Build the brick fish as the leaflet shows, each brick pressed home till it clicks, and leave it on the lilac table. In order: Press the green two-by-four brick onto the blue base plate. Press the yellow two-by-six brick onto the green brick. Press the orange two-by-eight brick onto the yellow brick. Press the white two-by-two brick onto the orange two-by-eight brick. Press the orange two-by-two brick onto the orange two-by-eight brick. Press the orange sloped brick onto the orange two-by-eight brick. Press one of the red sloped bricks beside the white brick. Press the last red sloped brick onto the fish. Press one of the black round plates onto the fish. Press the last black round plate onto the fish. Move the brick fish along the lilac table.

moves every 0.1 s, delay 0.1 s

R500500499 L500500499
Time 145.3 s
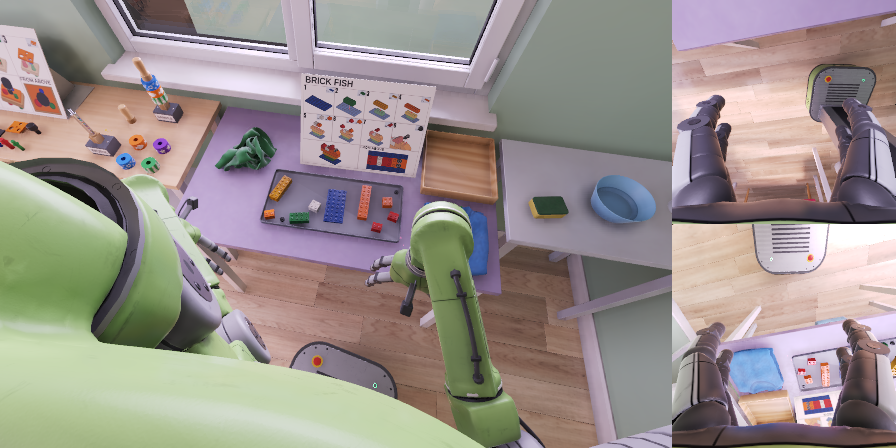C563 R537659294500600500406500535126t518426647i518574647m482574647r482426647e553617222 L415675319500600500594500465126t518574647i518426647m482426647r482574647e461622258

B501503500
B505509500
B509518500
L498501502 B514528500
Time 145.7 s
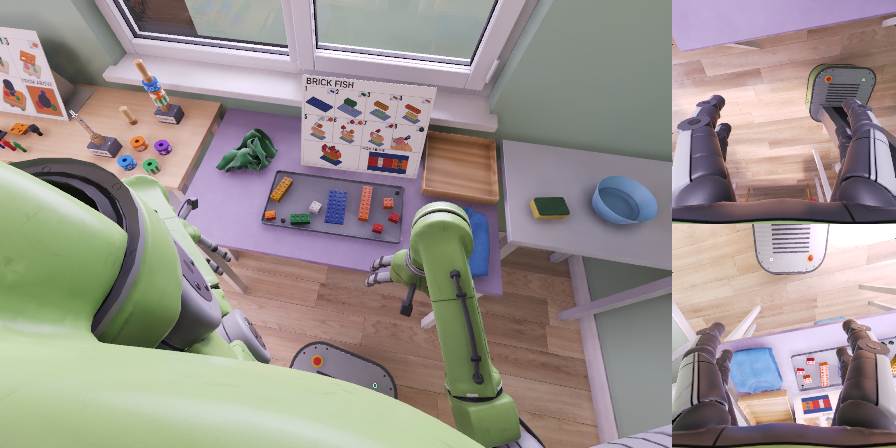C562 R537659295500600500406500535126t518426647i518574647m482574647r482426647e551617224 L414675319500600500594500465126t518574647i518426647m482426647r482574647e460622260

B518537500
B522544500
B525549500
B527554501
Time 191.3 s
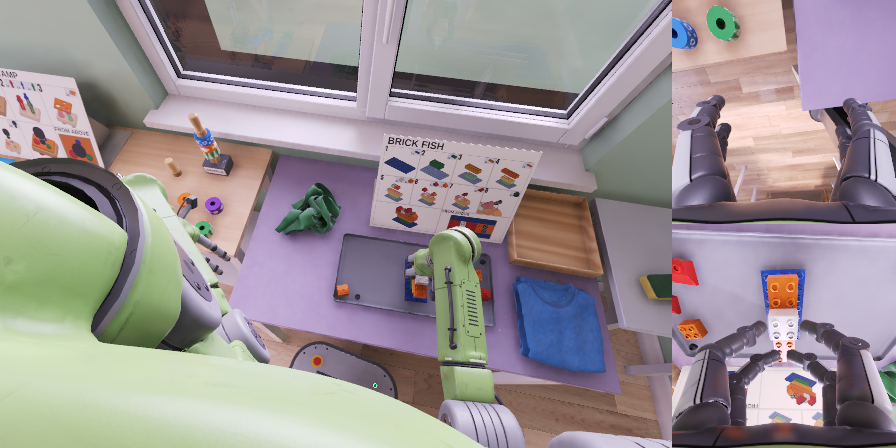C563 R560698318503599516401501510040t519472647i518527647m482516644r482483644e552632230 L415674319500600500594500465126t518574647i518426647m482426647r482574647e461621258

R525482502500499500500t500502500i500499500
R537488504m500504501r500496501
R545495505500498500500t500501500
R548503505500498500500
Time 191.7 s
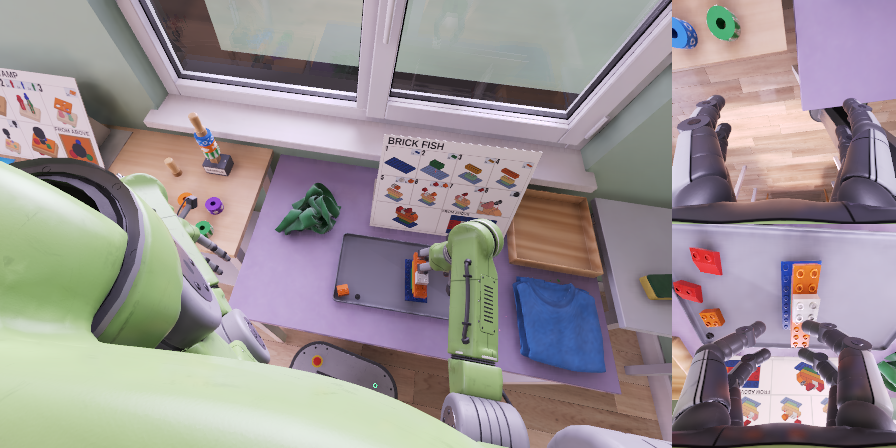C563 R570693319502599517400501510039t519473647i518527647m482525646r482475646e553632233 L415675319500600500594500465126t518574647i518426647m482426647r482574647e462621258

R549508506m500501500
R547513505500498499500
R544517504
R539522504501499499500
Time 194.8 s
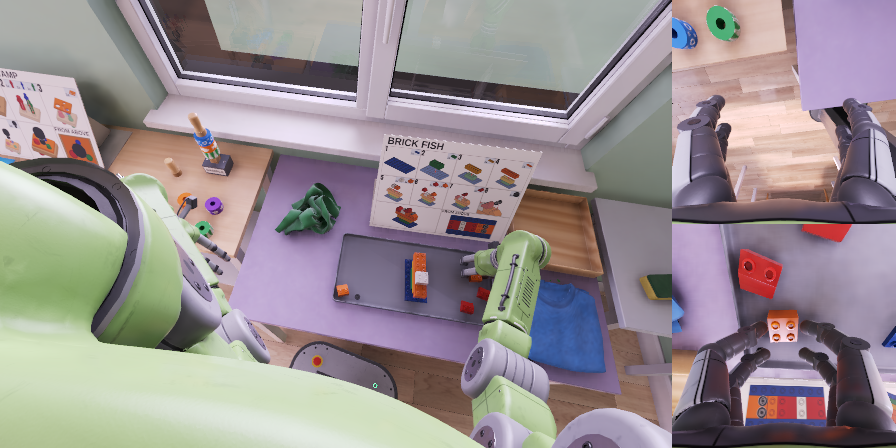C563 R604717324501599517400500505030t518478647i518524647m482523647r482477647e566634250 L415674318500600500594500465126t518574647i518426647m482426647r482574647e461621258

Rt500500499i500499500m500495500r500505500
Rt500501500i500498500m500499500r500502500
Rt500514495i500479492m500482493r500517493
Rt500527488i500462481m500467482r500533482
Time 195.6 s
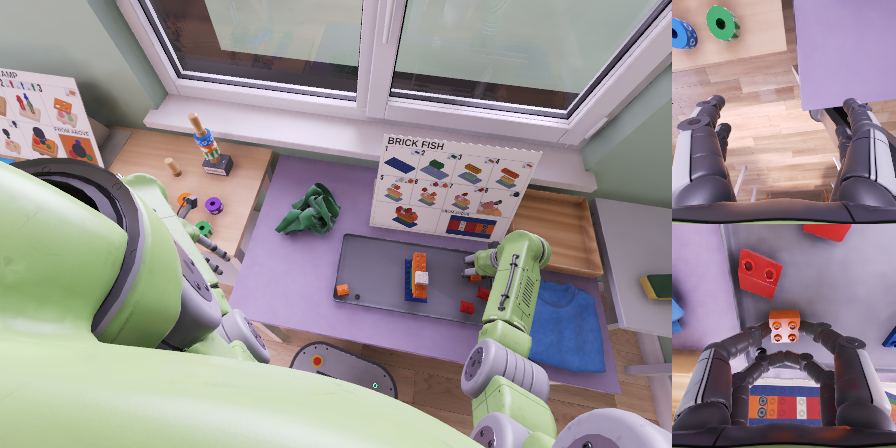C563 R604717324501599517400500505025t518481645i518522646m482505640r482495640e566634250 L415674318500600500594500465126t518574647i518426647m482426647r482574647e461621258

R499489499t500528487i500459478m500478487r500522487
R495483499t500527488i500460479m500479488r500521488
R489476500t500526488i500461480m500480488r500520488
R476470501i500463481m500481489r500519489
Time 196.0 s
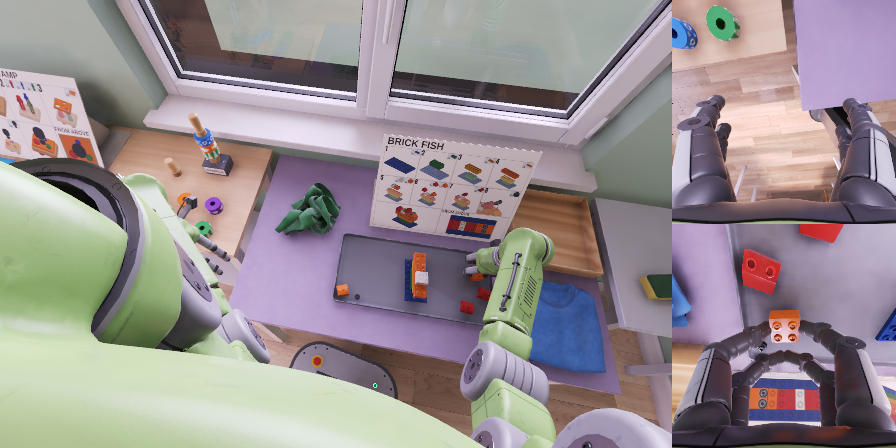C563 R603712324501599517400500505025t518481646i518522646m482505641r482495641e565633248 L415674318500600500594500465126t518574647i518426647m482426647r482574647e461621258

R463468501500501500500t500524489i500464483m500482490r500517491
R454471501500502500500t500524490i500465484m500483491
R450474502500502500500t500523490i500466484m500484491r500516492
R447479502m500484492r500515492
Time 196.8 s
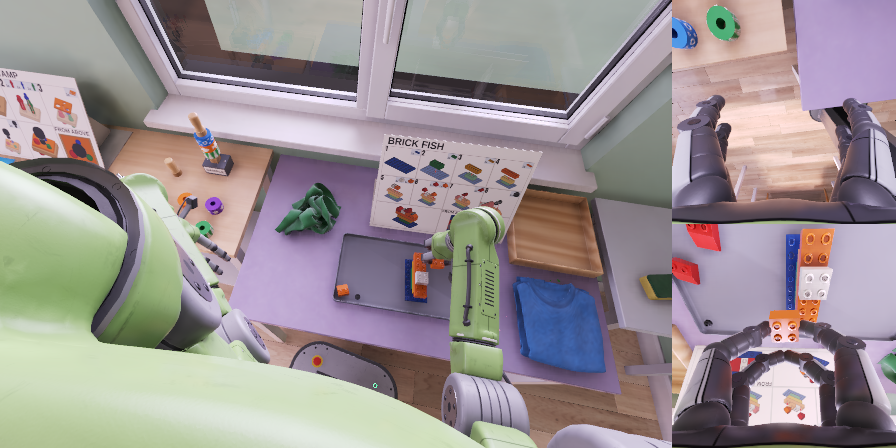C563 R565693326503598518400501509025t518481646i518522646m482505642r482495641e553631239 L415675319500600500594500465126t518574647i518426647m482426647r482574647e461621258

R491516500t500520492i500470487r500512494
R499514499
R500508499t500519492i500471488m500489494r500511494
R500504499t500519493i500472489m500490495r500510495
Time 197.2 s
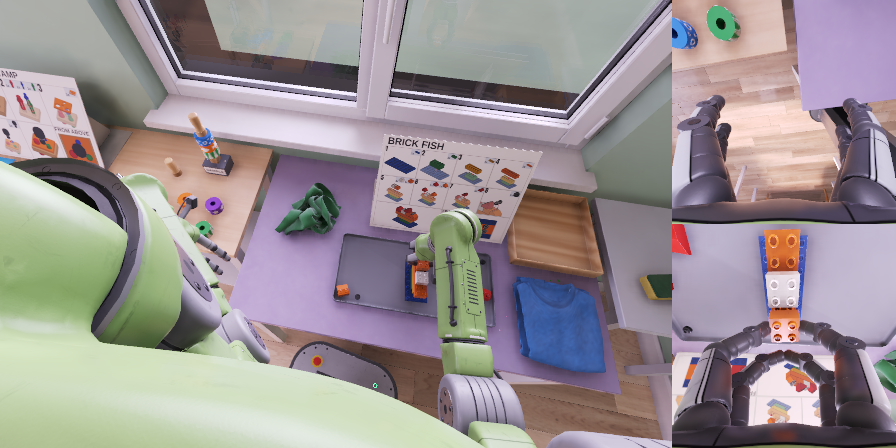C563 R561698326503599517400501510025t518480646i518522646m482505642r482494642e553632239 L415675319500600500594500465126t518574647i518426647m482426647r482574647e461621258

R500502499t500518493i500473489
Ri500474489m500491495r500509495
Rt500517494i500474490m500492496r500508496
Ri500475490
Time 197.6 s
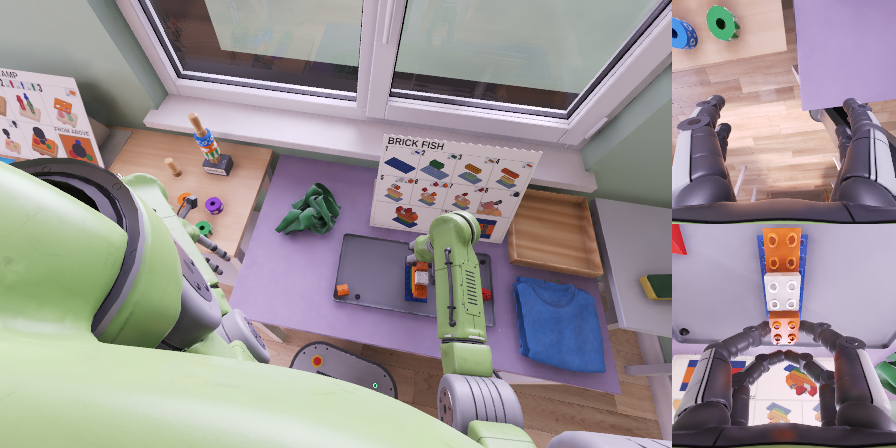C563 R561699326502599517400501510026t518480646i518522647m482505642r482494642e553632239 L415675319500600500594500465126t518574647i518426647m482426647r482574647e461621258

hold
Rt500516494i500476491m500493497r500507497
R501500496501501501500i500477491m500494497r500506497
R501500494t500515494i500478492r500506498
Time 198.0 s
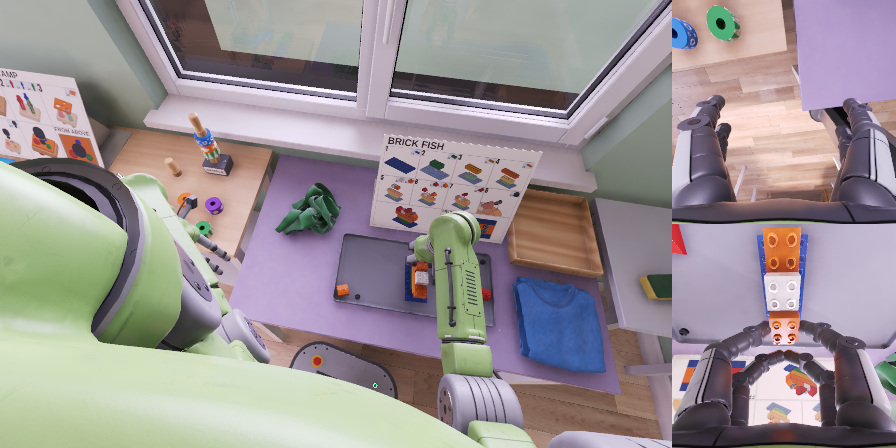C563 R561699326502599517400501510026t518480647i518522647m482505642r482494642e553632239 L415675319500600500594500465126t518574647i518426647m482426647r482574647e461621258

Rm500495497r500505498
R500499498
R500500499
R500502499
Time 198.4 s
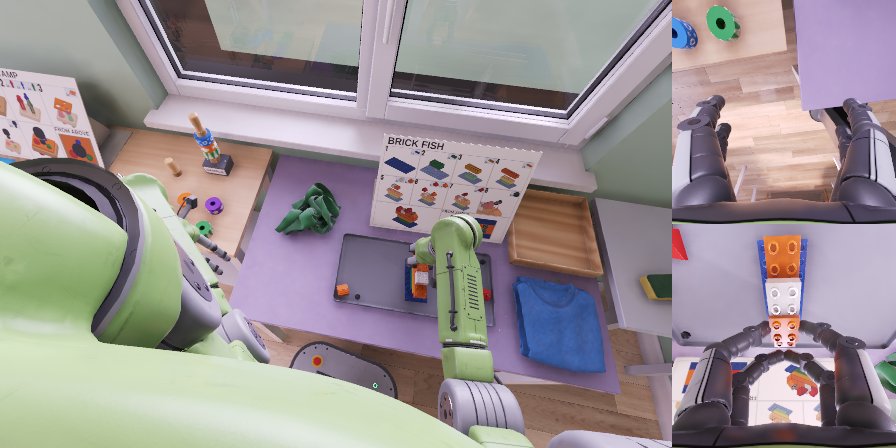C563 R561699325501598518401500510026t518480647i518522647m482506642r482494642e553632237 L415675319500600500594500465126t518574647i518426647m482426647r482574647e461621258

hold
R500502499
hold
hold
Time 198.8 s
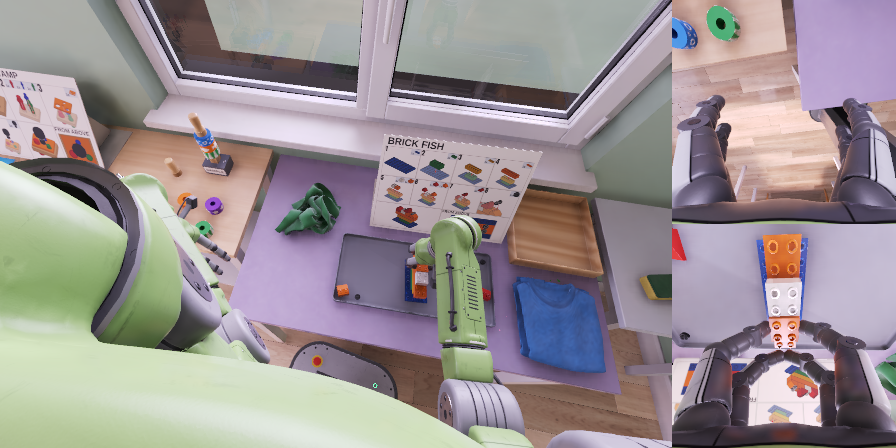C563 R561700325501598518401500510026t518480647i518522647m482506642r482494642e553632237 L415675319500600500594500465126t518574647i518426647m482426647r482574647e461621258

R500503499t500516494i500477492m500493497r500507497
R500505499500500499500
R500506499
R500508499
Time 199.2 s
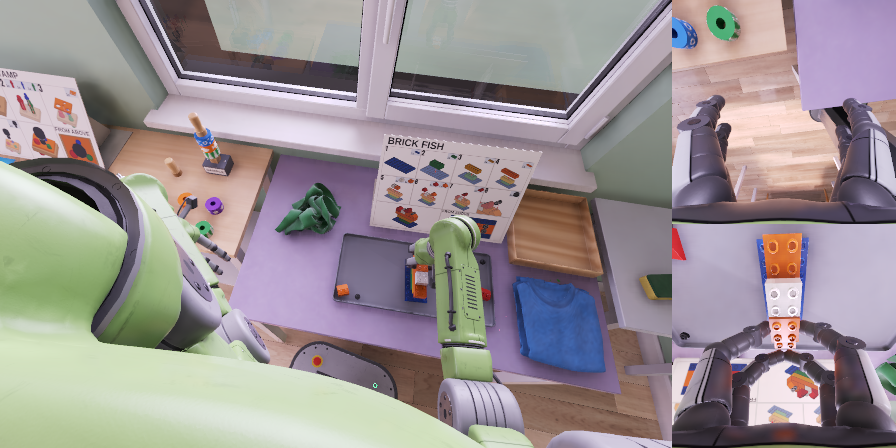C563 R561701326502598518401501510026t518480647i518522647m482506642r482494642e553632238 L415675319500600500594500465126t518574647i518426647m482426647r482574647e462621259

R500508500498500500500
R501507500497500501500
R501506499502500503500
R501505497507500503500
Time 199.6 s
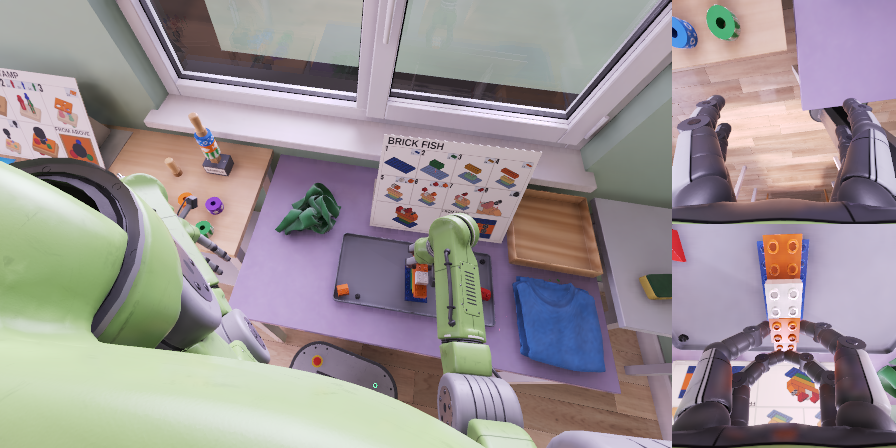C563 R561701326501599517401499510026t518481646i518522646m482506642r482494642e553632239 L415675319500600500594500465126t518574647i518426647m482426647r482574647e462621259

R500505497505500498500
R498506498500500493500
R499507500495500496500
R501507501492501502500
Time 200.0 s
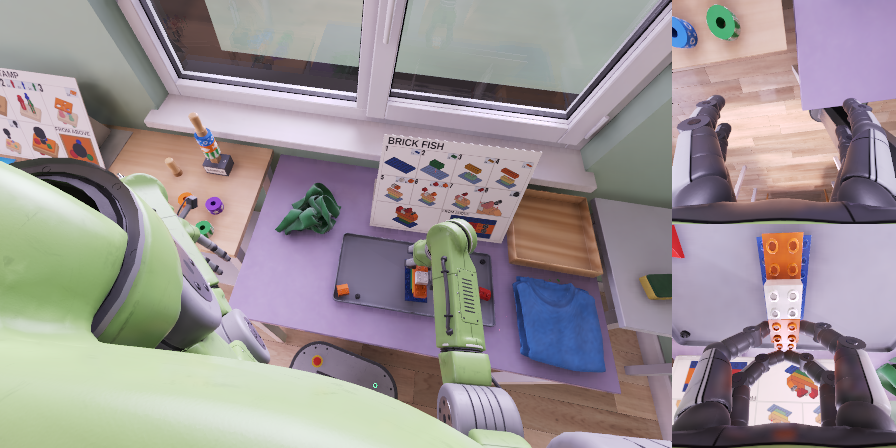C563 R561701326505598519401503510026t518480647i518522646m482506642r482494642e553633237 L415674319500600500594500465126t518574647i518426647m482426647r482574647e462621259

R501504500496501504500i500476491m500492496r500508496
R501501498503500501500
R500499497
R500499498502500500500t500517493
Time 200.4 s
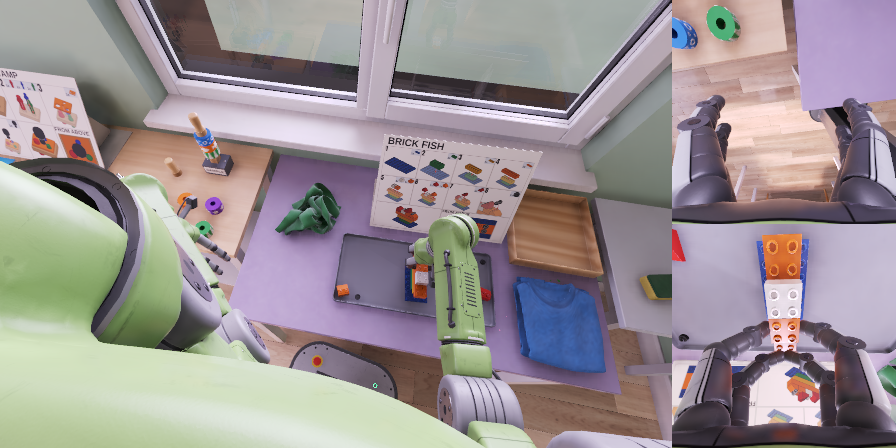C563 R561701325503599517401501511026t518480647i518522646m482506642r482494642e553632238 L415675318500600500594500465126t518574647i518426647m482426647r482574647e461621258

hold
R501499499501500500500
hold
hold
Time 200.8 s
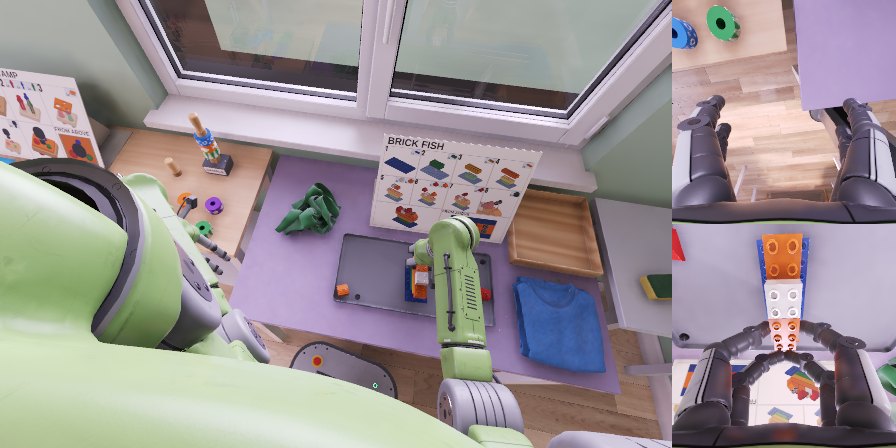C563 R561701325502598518401501511026t518480646i518522647m482506642r482494642e553632237 L415674319500600500594500465126t518574647i518426647m482426647r482574647e461621258

Rt500513495i500481493m500494497r500506497
R500498499t500504498i500493498m500498499r500502499
Rt500499500i500501500m500501500r500499500
Rt500499500i500501500m500501500r500499500
R500498499t500499500i500502500m500502500r500498500
R500496499t500498500i500502500m500502500r500498500
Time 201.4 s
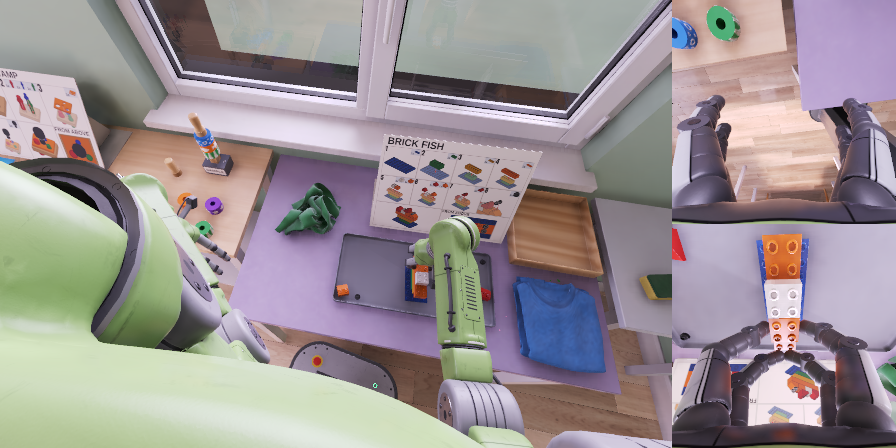C563 R561701325502598518401501511030t518478647i518524647m482507642r482493642e553632237 L415674319500600500594500465126t518574647i518426647m482426647r482574647e461621258

R499491499t500495500i500505500m500508501r500492501
R497487499t500494500i500505500m500514503r500486503
R487484496500498499500t500497500i500503500m500515504r500485504
R474483493500496498500i500499500m500512503r500488503
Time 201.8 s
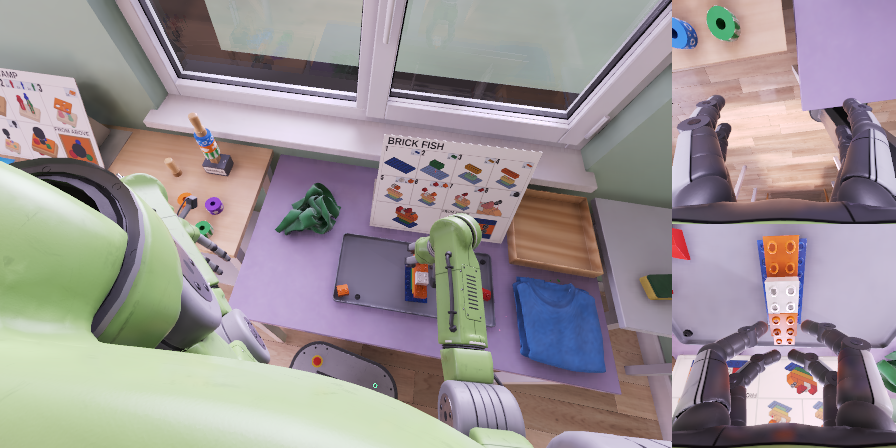C563 R560696325503598518401501510040t518473647i518528647m482517644r482483644e552631236 L415675319500600500594500465126t518574647i518426647m482426647r482574647e461621258

R456487490500494497500
R442494487500492496500
R436502485500491495500m500502501
R435509485500491496500m500502500r500499500
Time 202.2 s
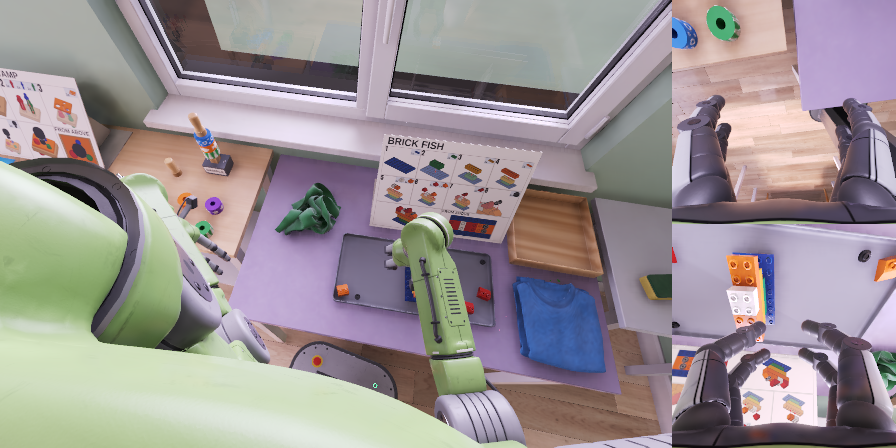C563 R543692321506598519400506502039t518473647i518527647m482525646r482475646e551630233 L415674319500600500594500465126t518574647i518426647m482426647r482574647e461621258

R436516485500491496500m500501500
R439521486501491496500
R450524489501493498500r500499500
R463524491500495499500
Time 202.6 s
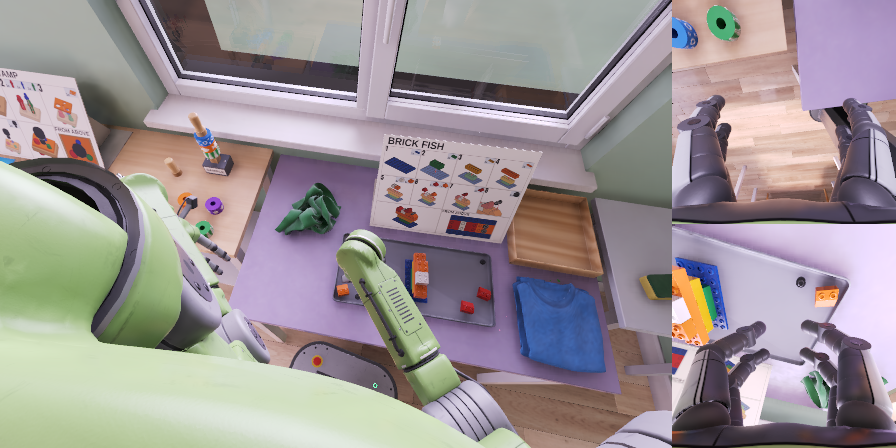C563 R516698315511597521402514489038t518473647i518527647m482527647r482474646e547631235 L415674319500600500594500465126t518574647i518426647m482426647r482574647e462621258

R478522494500497500500
R489519497500498500500
R496513498
R499508498
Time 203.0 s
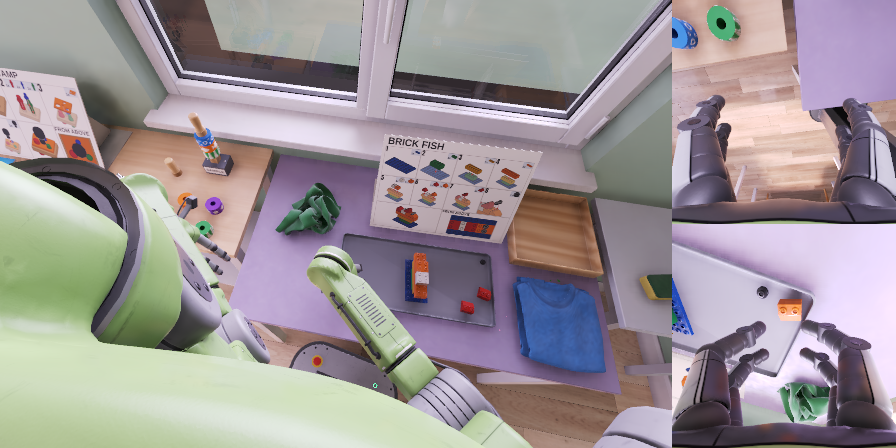C563 R505708313513597521403516484038t518473647i518527647m482527647r482473646e543633239 L415675319500600500594500465126t518574647i518426647m482426647r482574647e462621258

R501504499
R501502500
hold
hold
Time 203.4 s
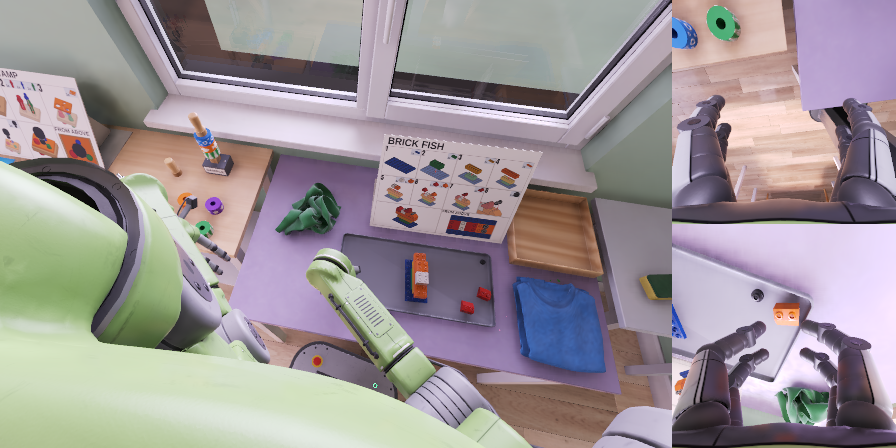C563 R505710313512597521403516484038t518473647i518527647m482527647r482473646e543633239 L415675319500600500594500465126t518574647i518426647m482426647r482574647e462621258

hold
R500502499
R500505499
R500506500
R501505499
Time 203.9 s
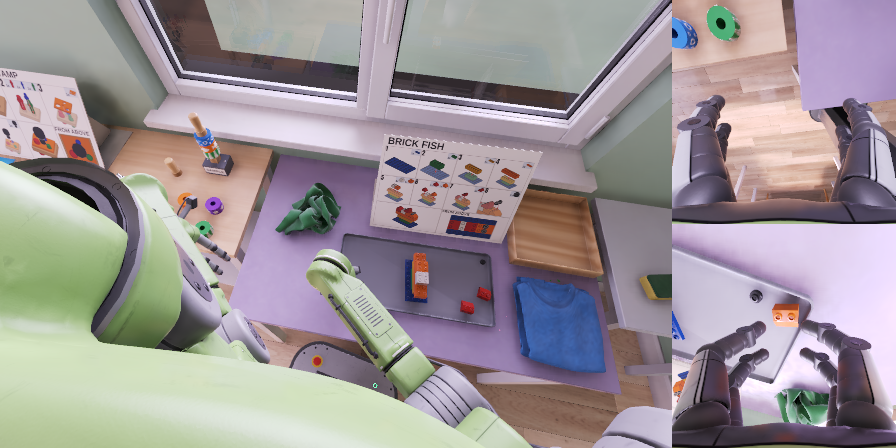C563 R505711313512597521403516484038t518473647i518527647m482527647r482473646e542633239 L415675319500600500594500465126t518574647i518426647m482426647r482574647e462621258

R501505499
R501503499
R505501500
R509500501
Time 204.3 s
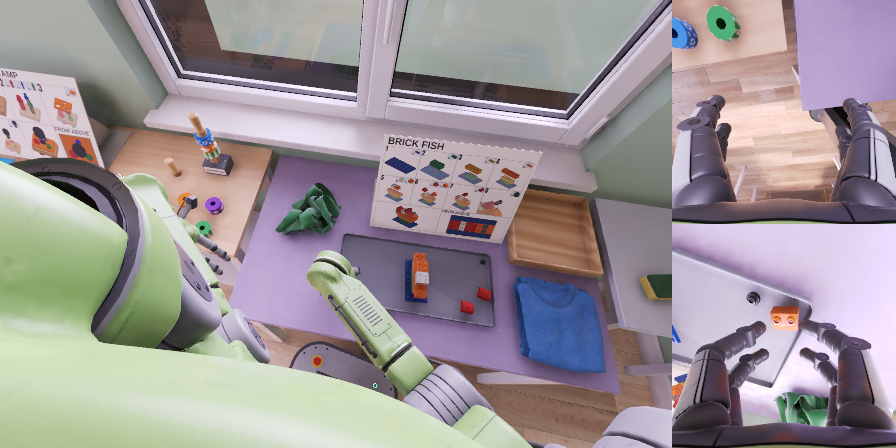C563 R505714313512597521403516484038t518473647i518527647m482527647r482473646e542634240 L415675319500600500594500465126t518574647i518426647m482426647r482574647e462621258

R512500501
R511499501
R507498500
R502496500
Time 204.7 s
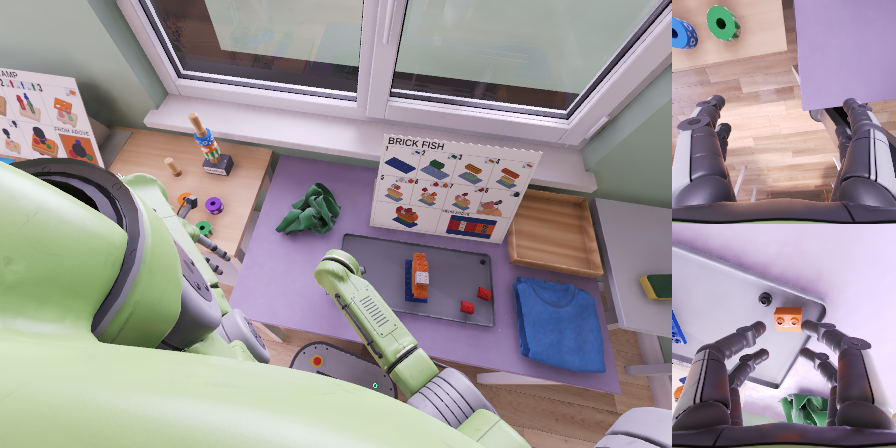C563 R509714313512597521403515484038t518473647i518527647m482527647r482473646e544634238 L415675319500600500594500465126t518574647i518426647m482426647r482574647e462621258

R500493499
R500490499501499501500
R501490499503499505500
R501491498505498509500
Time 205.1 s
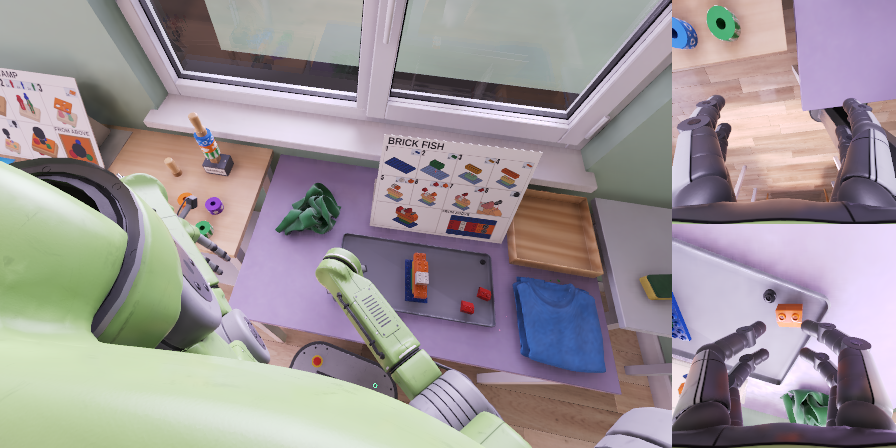C563 R509710314510597523402514483038t518473647i518527647m482527647r482473646e546633236 L415675318500600500594500465126t518574647i518426647m482426647r482574647e462621258

R502495498506498511500
R502498499506498510500
R501501499504499507500
R500504499
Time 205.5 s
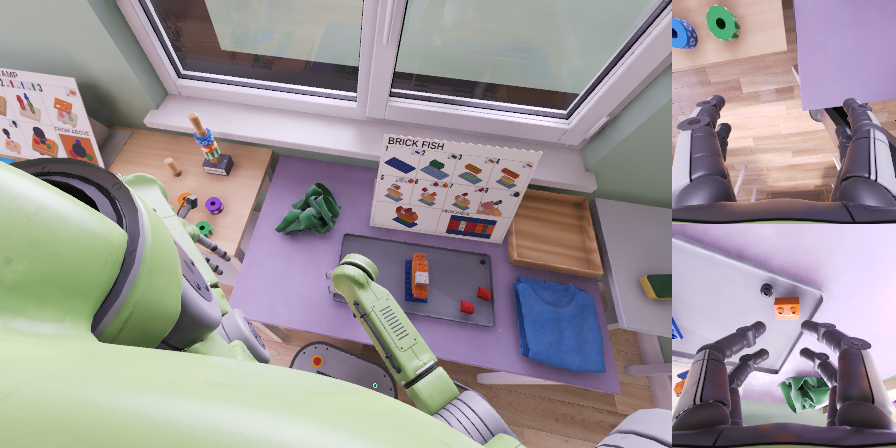C563 R509709314496595530402501481038t518473647i518527647m482527647r482473646e550634229 L415674319500600500594500465126t518574647i518426647m482426647r482574647e461621258

R500504499
R500502500
R500501499
hold
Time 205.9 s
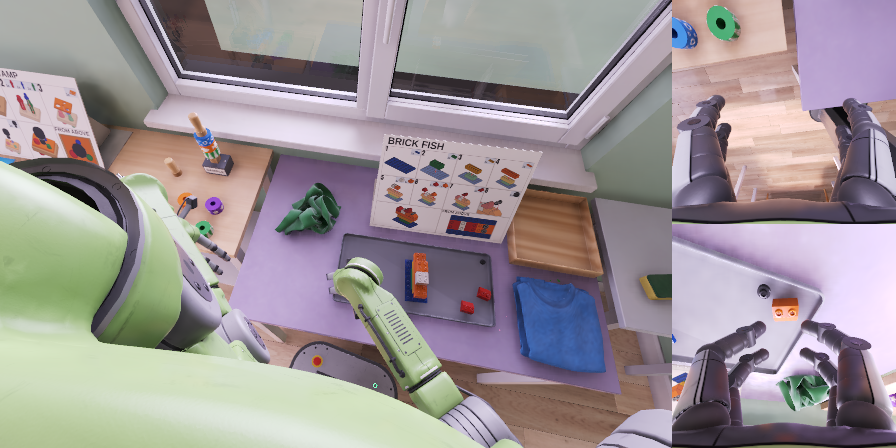C563 R509710314494595531402500481038t518473647i518527647m482527647r482473646e551635229 L415675319500600500594500465126t518574647i518426647m482426647r482574647e462621258

hold
hold
R499503499500499500500
R498508498500498500500
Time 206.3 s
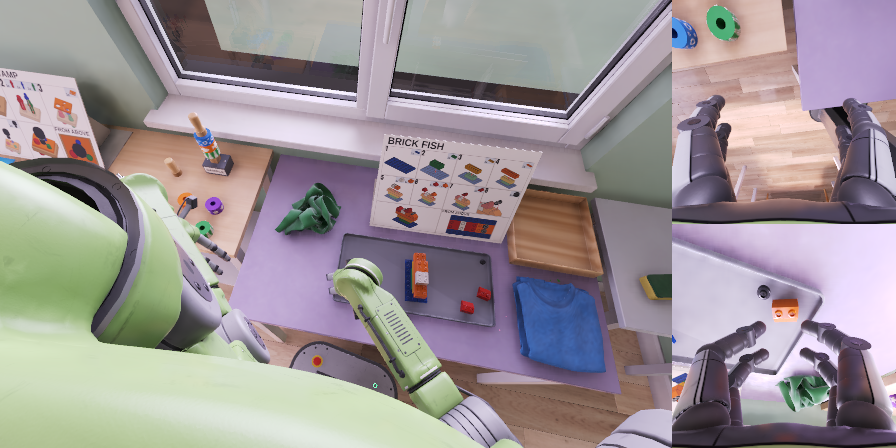C563 R509710314494595531402500481038t518473647i518527647m482527647r482473646e550635229 L415675319500600500594500465126t518574647i518426647m482426647r482574647e461621258

R498511498
R499512499
R501510500
R501506499
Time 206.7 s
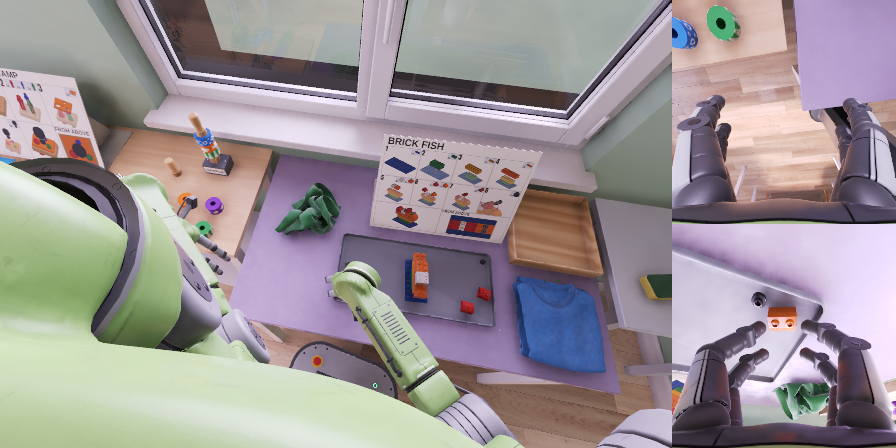C563 R508716313494595530402500480038t518473647i518527647m482527647r482473646e550636230 L415675319500600500594500465126t518574647i518426647m482426647r482574647e462621258

R501502499
hold
R500500500
hold
Rt500503500i500497500m500497500r500502500
Rt500505500i500494500m500495500r500508500
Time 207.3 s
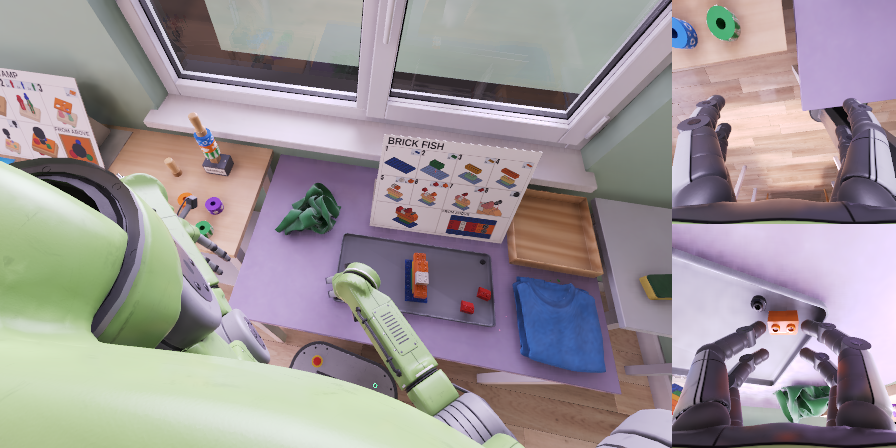C563 R508716313494595530402500480038t518473647i518527647m482527647r482473646e550636230 L415675319500600500594500465126t518574647i518426647m482426647r482574647e462621258

Rt500505500r500510500
Rt500505500i500494500m500495500r500504500
Rt500501500i500499500m500495500r500504500
Rm500495500
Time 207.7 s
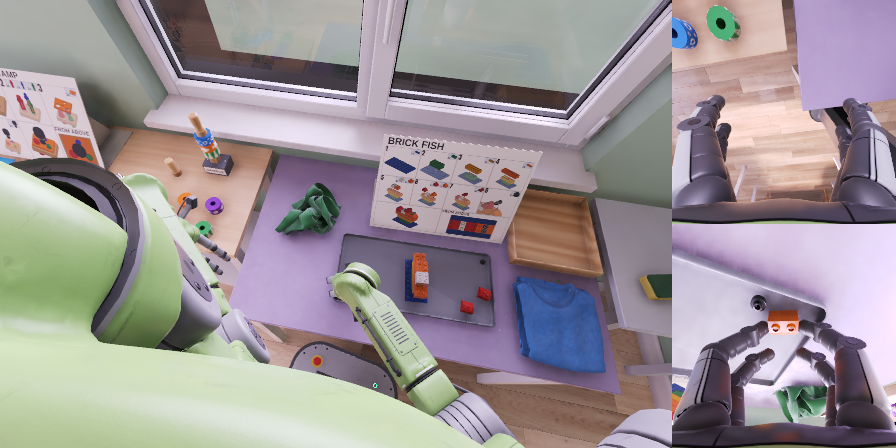C563 R508716313494595530402500480029t518478647i518522647m482521647r482481646e550636230 L415675319500600500594500465126t518574647i518426647m482426647r482574647e462621258

Rt500508497i500488496m500491497r500510497
Rt500522491i500469486m500474487r500527487
Rt500533484i500455474m500462476r500539475
Rt500533483i500455472m500468479r500532478
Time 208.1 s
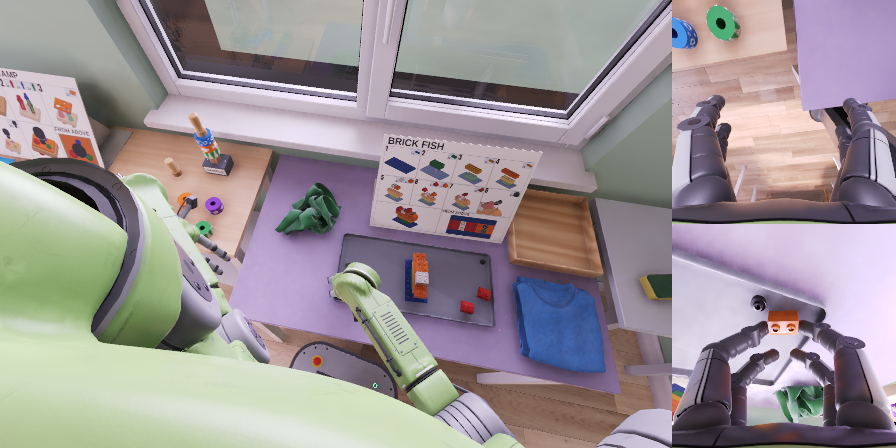C563 R508716313494595530402500480026t518479646i518521647m482510643r482491643e550636230 L415675319500600500594500465126t518574647i518426647m482426647r482574647e462621258

Rt500532484i500456474m500474484r500526483
R501498499t500529486i500459477m500477487r500523486
R501497499t500527487i500461479m500479488r500521488
R500494499t500526488i500463481m500481489r500519489
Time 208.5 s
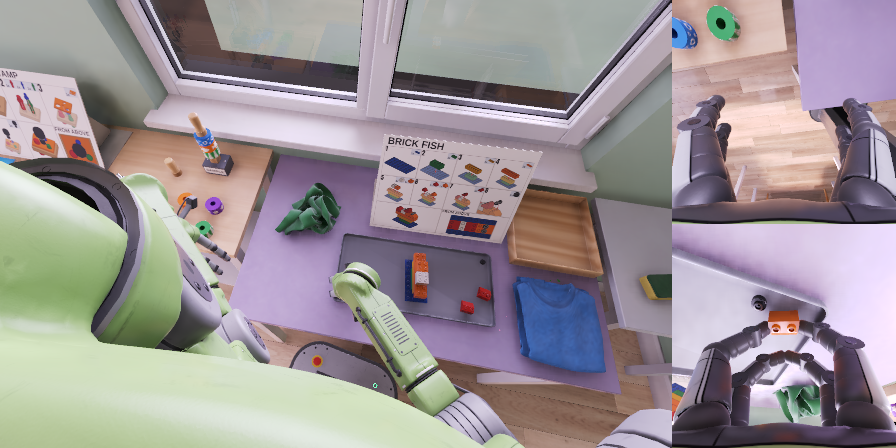C563 R509716313494595530402500479025t518480646i518521646m482506641r482496641e550636230 L415675319500600500594500465126t518574647i518426647m482426647r482574647e462621258

R501490499t500525489i500464482m500482490r500518490
R506483501t500524490i500465483m500483491r500517491
R512477504500502500500i500466484m500484492
R524473508500504501500t500523490r500516491
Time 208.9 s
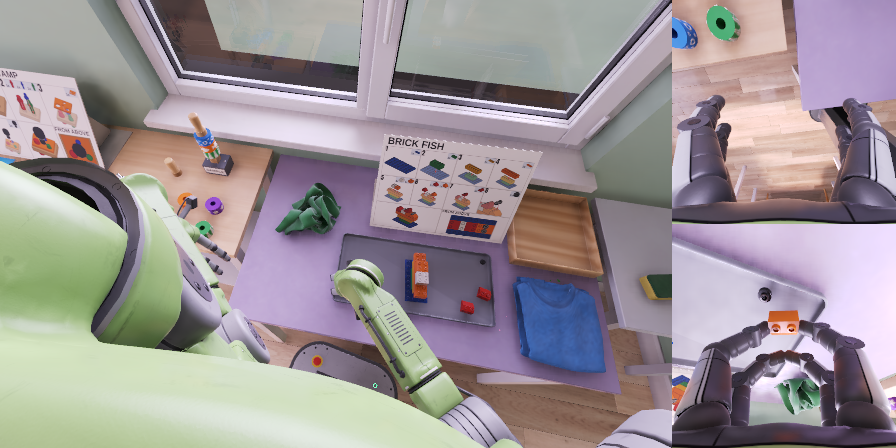C563 R510710314494595531402500480025t518480646i518521646m482506641r482495641e551635229 L415675319500600500594500465126t518574647i518426647m482426647r482574647e462621258

R537472513500506500500i500467485m500485493r500515492
R545474516500507500500t500522491i500468486m500486493
R548477517500508500500i500469486r500514493
R551481518500509499500t500521491m500487493
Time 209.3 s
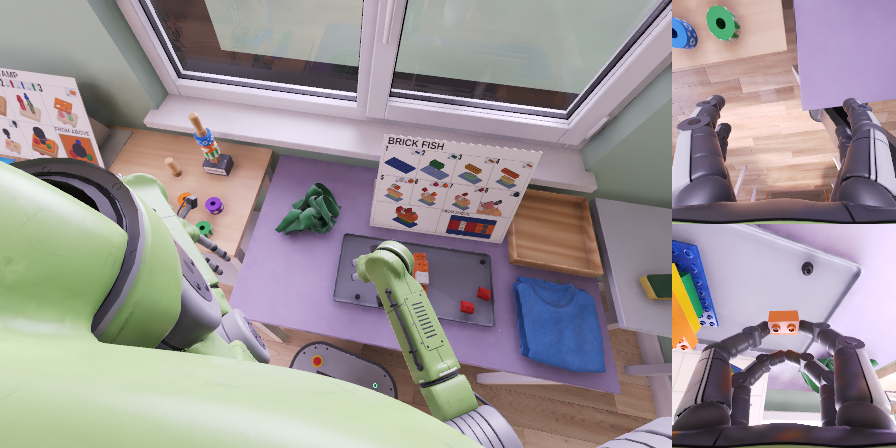C563 R526699320495595531401499489025t518480646i518521647m482506642r482495641e552633227 L415675319500600500594500465126t518574647i518426647m482426647r482574647e461621258

R552484519500509499500
R552487520500509499500t500520492i500470487m500488494r500513494
R552490519500509499500
R547496517500508499500i500471487
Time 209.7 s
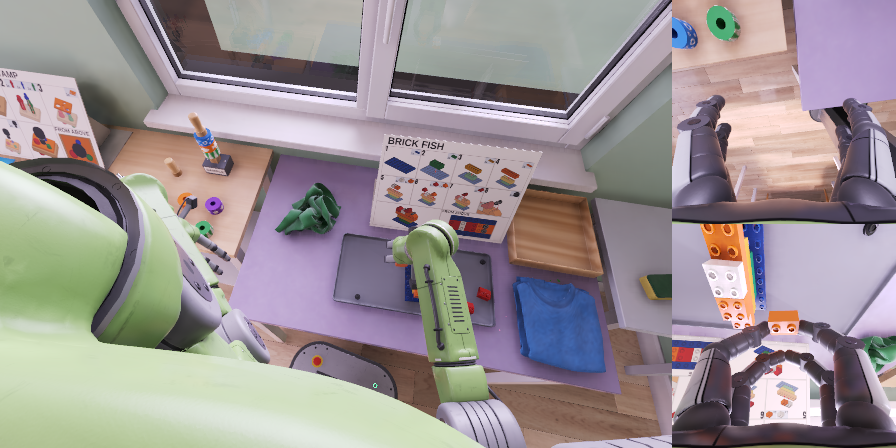C563 R548693328499595531400499502025t518480646i518521647m482506642r482495642e552631231 L415675319500600500594500465126t518574647i518426647m482426647r482574647e461621258

R539502514500507499500r500512493
R523510507
R509515502500502499500
R502513500t500519493i500472488m500489495r500511494
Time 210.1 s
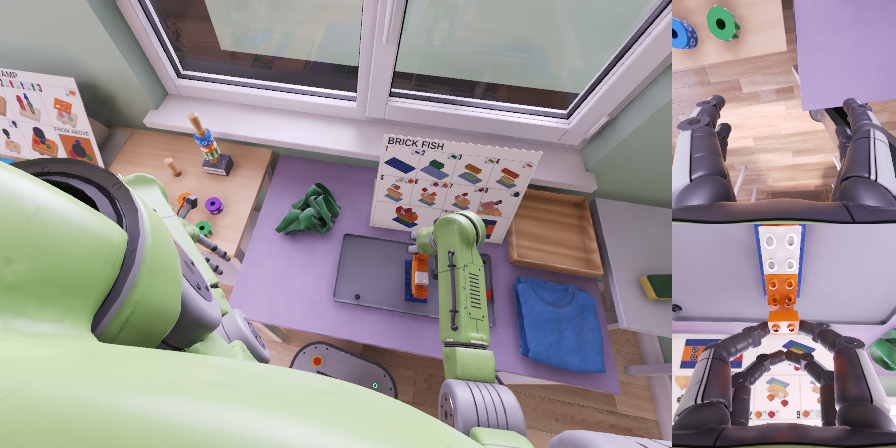C563 R562696333502595531400499509025t518480646i518521647m482506642r482495642e553632237 L415675318500600500594500465126t518574647i518426647m482426647r482574647e461621258

R499509499
R499504499
hold
Ri500473489m500490495r500510495
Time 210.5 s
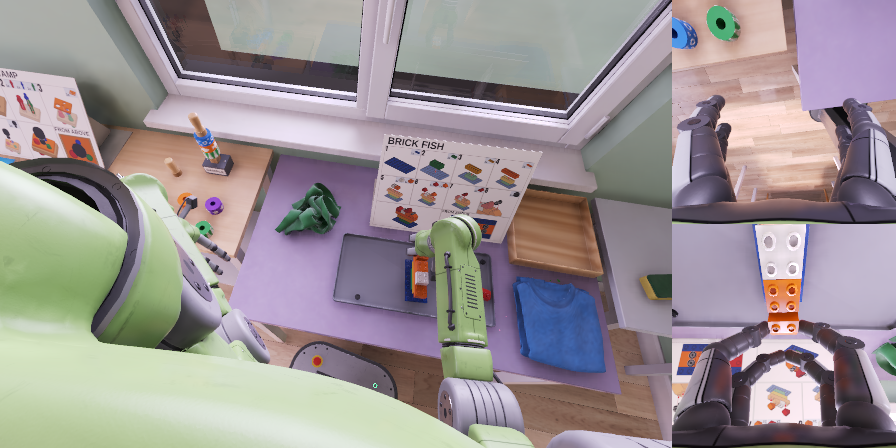C563 R562698333503595531400500510026t518479647i518521647m482506642r482495642e553632238 L415675319500600500594500465126t518574647i518426647m482426647r482574647e461621258

R500500499t500518493
Ri500474489m500491495r500509495
Ri500474490
hold
R500500497501500500500
R500500495
R500500495i500473489r500510495
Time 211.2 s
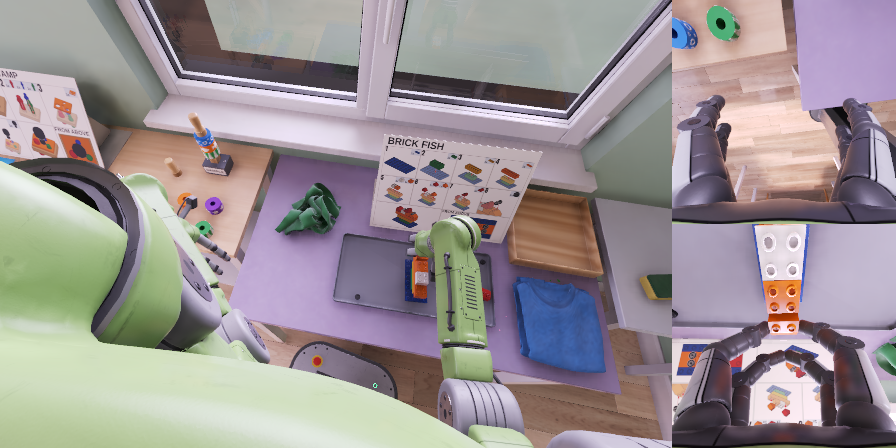C563 R562699333503595531400499510026t518480646i518521647m482507642r482495642e553633236 L415675318500600500594500465126t518574647i518426647m482426647r482574647e461621258

hold
R500501498
R500502499
R500502499
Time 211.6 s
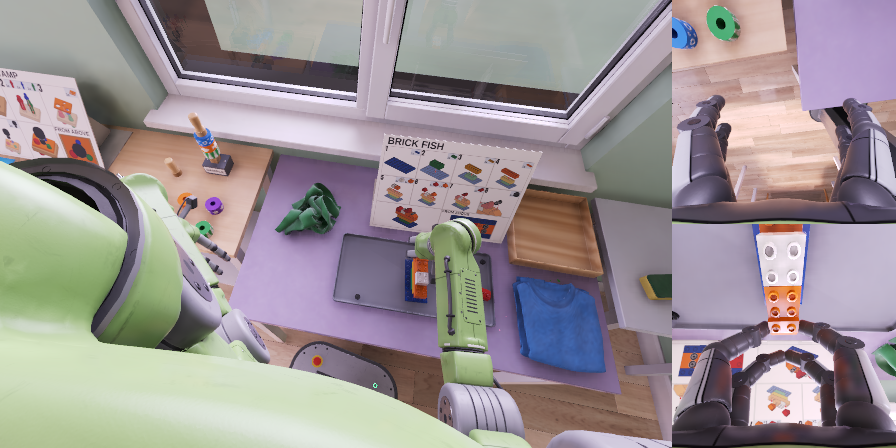C563 R562699332503595531400499510026t518479647i518521647m482507642r482495642e553633236 L415675319500600500594500465126t518574647i518426647m482426647r482574647e461621258

R500501499
R500501499
hold
R500500499
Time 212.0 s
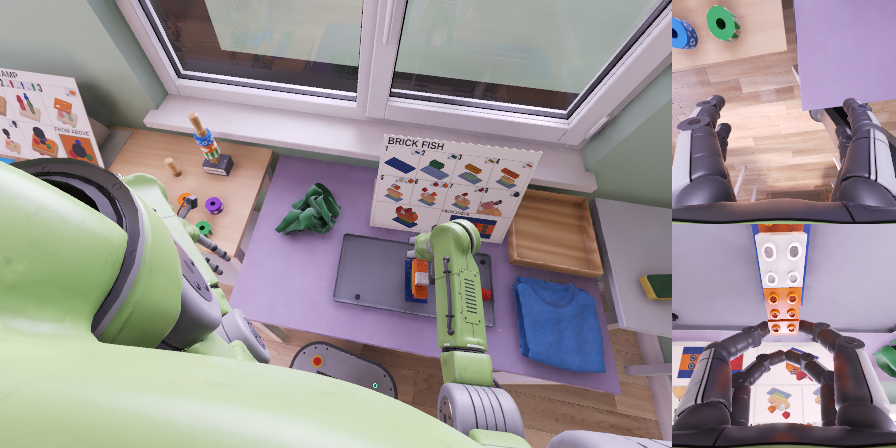C563 R562700332503595531400500510026t518479646i518521647m482507642r482495642e553633236 L415675319500600500594500465126t518574647i518426647m482426647r482574647e461621258

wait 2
R500502499501500500500
R500505499
R500506499501499500500
R500507499
